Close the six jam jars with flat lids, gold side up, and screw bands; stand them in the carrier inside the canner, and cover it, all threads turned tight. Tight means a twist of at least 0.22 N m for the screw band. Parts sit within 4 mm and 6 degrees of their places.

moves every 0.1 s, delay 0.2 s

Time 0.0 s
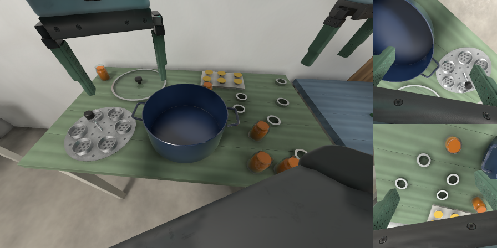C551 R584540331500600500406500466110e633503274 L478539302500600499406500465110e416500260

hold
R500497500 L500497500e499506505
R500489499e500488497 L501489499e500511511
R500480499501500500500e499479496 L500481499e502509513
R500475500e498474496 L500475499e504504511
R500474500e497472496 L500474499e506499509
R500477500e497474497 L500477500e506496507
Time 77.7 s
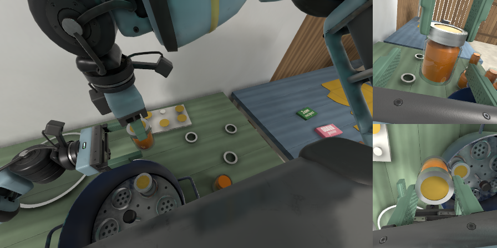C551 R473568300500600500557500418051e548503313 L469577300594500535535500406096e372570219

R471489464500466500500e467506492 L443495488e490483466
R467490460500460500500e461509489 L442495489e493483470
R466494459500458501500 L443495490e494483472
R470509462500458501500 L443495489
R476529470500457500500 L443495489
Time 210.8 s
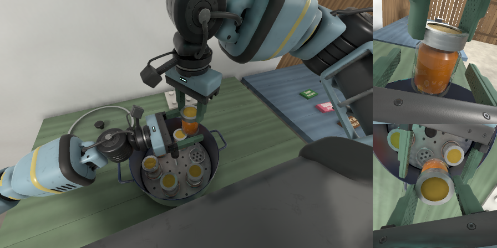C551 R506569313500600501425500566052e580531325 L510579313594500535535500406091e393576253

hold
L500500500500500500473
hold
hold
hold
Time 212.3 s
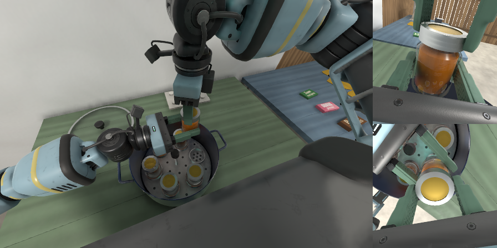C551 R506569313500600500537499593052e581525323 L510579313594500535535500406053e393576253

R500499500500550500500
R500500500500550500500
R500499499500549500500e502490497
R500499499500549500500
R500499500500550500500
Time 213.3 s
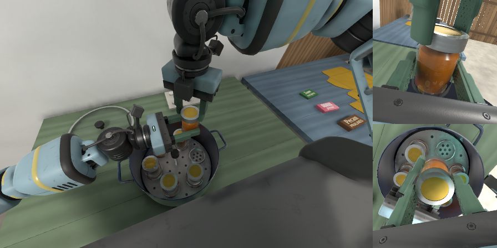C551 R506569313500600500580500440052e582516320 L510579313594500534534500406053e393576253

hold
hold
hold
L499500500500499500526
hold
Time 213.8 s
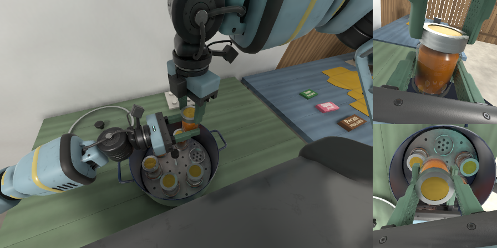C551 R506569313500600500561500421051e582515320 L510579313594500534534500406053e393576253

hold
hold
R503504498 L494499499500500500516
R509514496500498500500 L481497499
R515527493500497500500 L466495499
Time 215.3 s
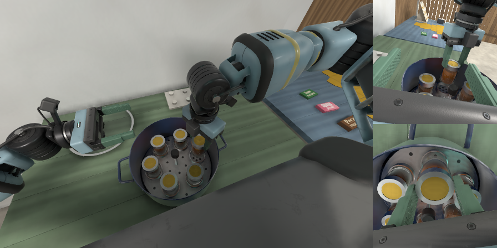C551 R514598310501600500567500426051e588528323 L465572311594500535535500406095e374570226

hold
hold
R500510500500500501500
R500520501
R500524500499500501500
R499521500499500501500
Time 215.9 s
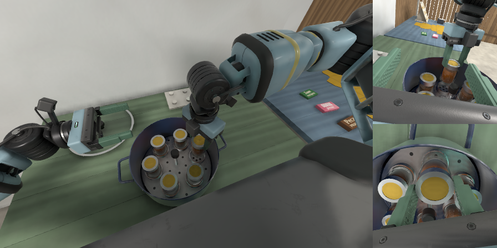C551 R514601310500600501567501426051e588531323 L465572311594500535535500406095e374570226

R499516500
R500510500
R501505499
hold
hold
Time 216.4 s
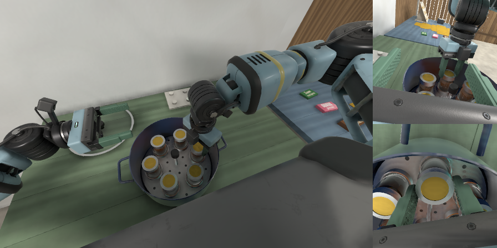C551 R513609310499600500567500426051e588535324 L465572311594500535535500406095e374570226

R500499500
hold
hold
hold
R500500500500500500510
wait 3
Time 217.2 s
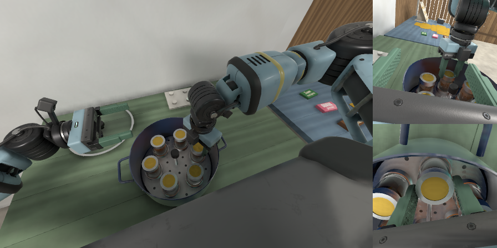C551 R513609310499600500567500426059e588535324 L465572311594500535535500406095e374570226

R500496500 L496503503499500502500
R500486500 L487509509498500510500
R500474500 L476518516496500519500
R501460500 L463526523493501528500
R508455504500497500500 L455532528491501534473
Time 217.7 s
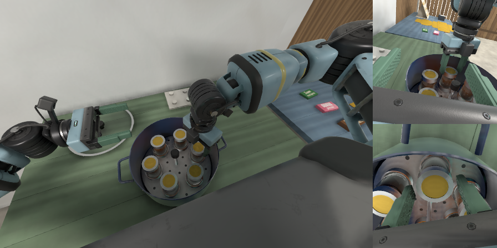C551 R514605310499600500567500426061e588532323 L461575314593510534534502406095e373564228

R524463511500490500500e530483486 L450533530491502537500
R539476518500483500500 L448534530491502538500e514462533
R547488522500480500500 L447533530490503538500e521467537
R550495523501478499500 L447531529490504538500e528472541
R551500523501478499500 L447534528489504538500
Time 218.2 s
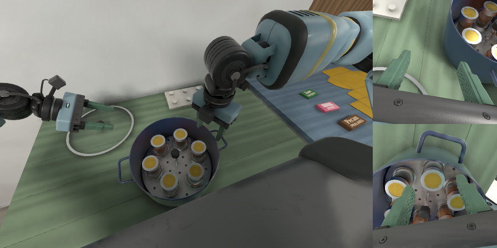C551 R525587315499600500579501439061e606527315 L436592329568569525528507404068e378544244

R548499522501479499500 L449531526489504536500
R542499519500482499500 L457530522490504532500
R533499516500486499500 L468526517492503526500
R522499511501490500500 L481522509494503518500
R513499506501494500500 L492516504496502511500
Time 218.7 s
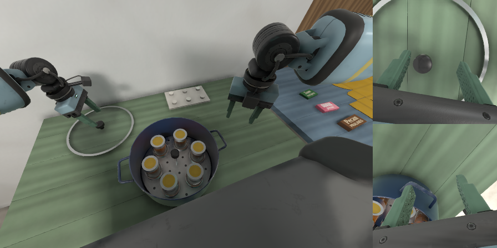C551 R550586327500600500596500471061e625534303 L409609343514599505518502402068e398540266

L498509501498501505500
R501500501500499499500
hold
R500500500500500500500
hold
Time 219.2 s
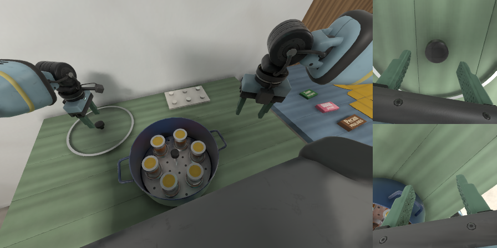C551 R555586329500600501598500479061e627535301 L405614344500600500516499401068e403542269

hold
L501501499
hold
L500501500
hold
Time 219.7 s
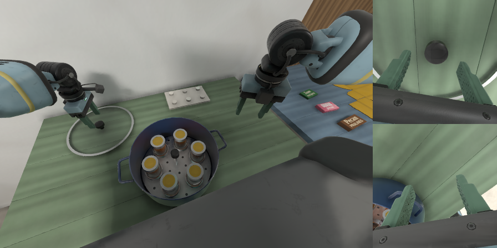C551 R555586329500600501598500479061e627535300 L405615344501600500515499401068e403542269

hold
L502510500
L503519500
L503520500
L501513500
L500507499
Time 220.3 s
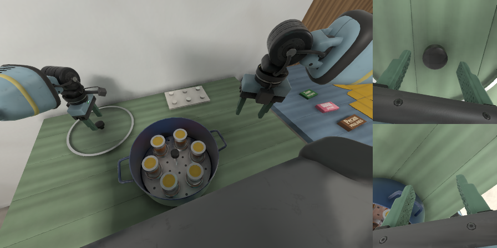C551 R555586329500600501598500479061e627535301 L406620344501600499516499401068e404546270

hold
hold
L500500501500500500460
L500500501500500500460
L500500500500500500461
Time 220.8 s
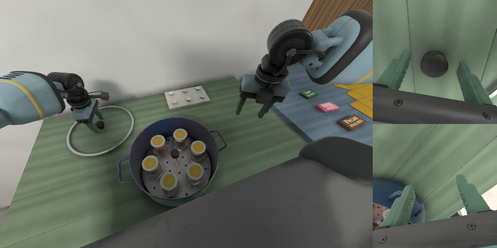C551 R555586329500600501598500479061e627535301 L406622344501600500516499401068e404547270

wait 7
L499499500
hold
hold
R501500500 L499486500500503500500
R502500501500501500500 L500471500500506500500
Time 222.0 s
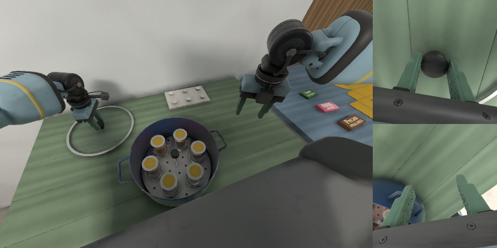C551 R555586329500600501598500479061e627535300 L406622344501600500515499401037e404547270

R503500501 L503454500501510500500
R504500501500501500500 L508444497500513500500
R505500501500502500500 L516441492500515500500e493464491
R505500501500502500500 L526446488500515500500e495462490
R505500501500502500500 L537456482500516500500
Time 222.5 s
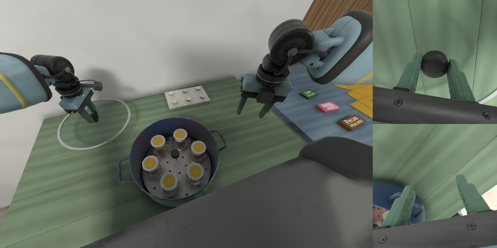C551 R557586330500600501597500477061e628535299 L408603343500600500498500400037e401534267

R505500502500502500500 L545466478500516500500
R506500502500502500500 L551477475500516500500
R506500502500502500500 L554485475500516499500
R505500501 L556491474500516499500
R504500501500501500500 L556495474500516500500
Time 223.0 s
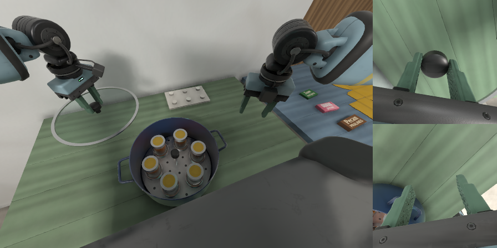C551 R560586331500600500596500473061e630536298 L430584332500600500468500405037e399521262

R504499501500502500500 L556497473499516500500e514490506
R505500502 L556498473499516500500e517491508
R504500502500501500500 L556498473500516499500e519493510
R503500501500501500500 L556498474500516499500e521495511
R503500500 L555501474500516500500e526496513
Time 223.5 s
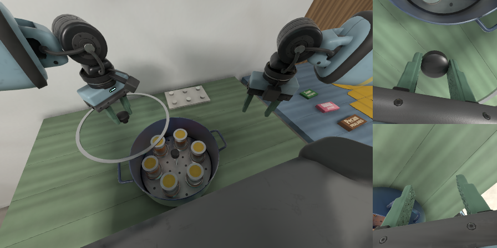C551 R562586332500600500596500471061e631536297 L460583318500600500442500419037e406516265

R503500501500501500500 L554502474500516500500e529495513
R502499501 L548503476500514500500e528497512
R502500500500501500500 L539505480500512500500e525501511
L526508487499509499500e518503508
L515507493499506499500
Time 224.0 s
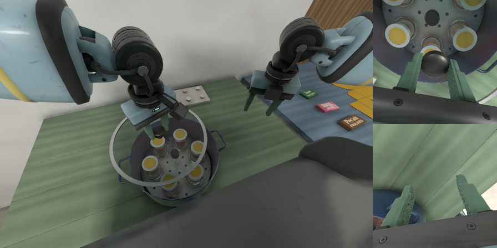C551 R563586332500600500595500469061e631537296 L488584304500600500421500439037e421515272

R500500500 L506504497
hold
L500498500
R500500500
L500499500
L501507498
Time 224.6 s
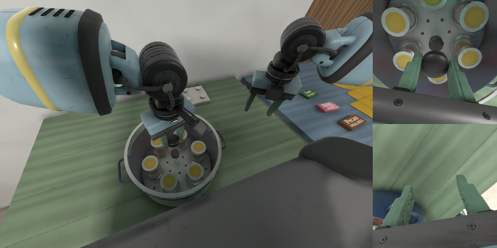C551 R564586332500600500595500469061e632537296 L494587301501600499417500445037e424515273

L501515496
L501516496
L501512498
hold
L500502500
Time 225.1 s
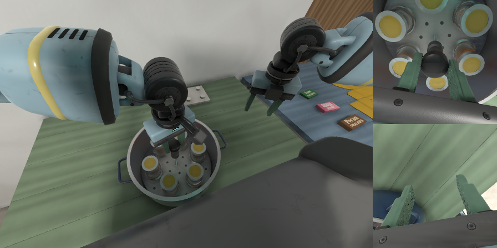C551 R564586332500600500595500469061e632537296 L494594300500600499417500445037e424519275

hold
hold
L500498500
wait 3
L500500500500500500531
hold
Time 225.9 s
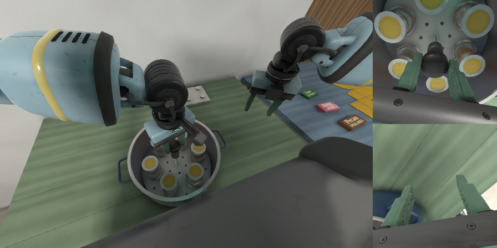C551 R564586332500600500595500469061e632537296 L494594300500600499417500445037e424519275

hold
hold
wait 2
L500497500
L500488500
L497476499
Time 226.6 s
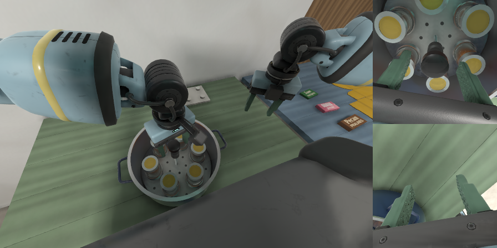C551 R564586332500600500595500469061e632537296 L494594300500600499417500445068e424518275

L491464496
L481460492
L467466488e470481478
L459476485
L460482486
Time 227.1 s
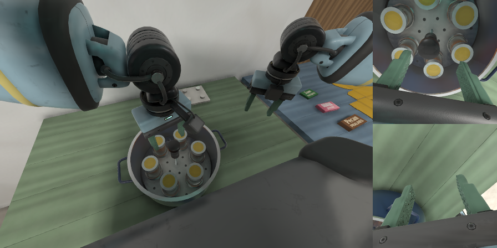C551 R564586332500600500595500469061e631537296 L488578298501600500417500445068e415510268

L469487488
L479491492
L487495496
L494498498
hold
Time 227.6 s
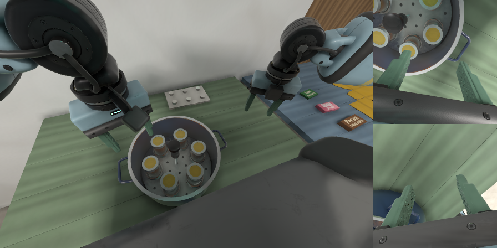C551 R564586332500600500595500469061e632537296 L471570292501600500417500445068e402508258

hold
hold
hold
hold
hold
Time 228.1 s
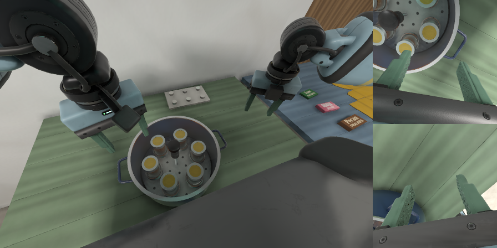C551 R564586332500600500595500469061e632537296 L471570291500600499417500445068e401508258

hold
hold
hold
hold
hold
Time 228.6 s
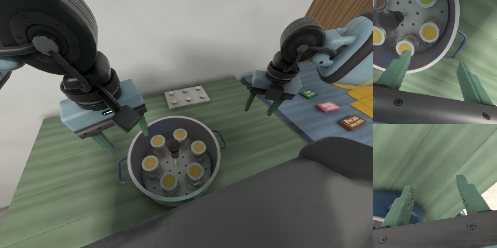C551 R564586332500600500595500469061e632537296 L471570291500600499417500445068e401508258

done
